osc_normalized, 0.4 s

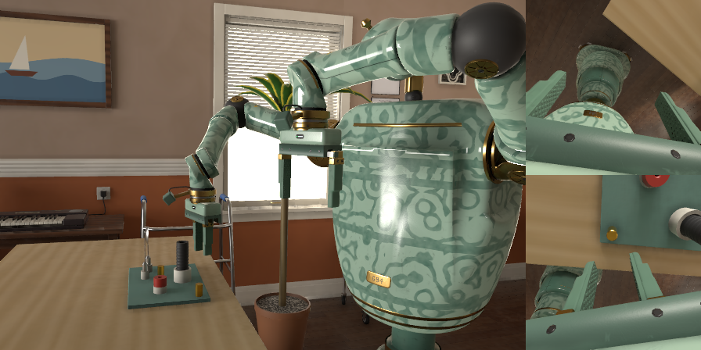R 329 -400 133, -1 0 -100, -9 -100 0, 40. L 348 -19 316, 0 0 -100, 0 -100 0, 110. Base. Camera 914 530 432, -64 -76 -10, -77 64 2

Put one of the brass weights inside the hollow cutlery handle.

[0.046, -0.002, -0.332, 0.003, -0.003, -0.029, 0.27, 0.000, 0.000, 0.000, 0.000, 0.000, 0.000, -1.00, 0.000, 0.000, 0.000]
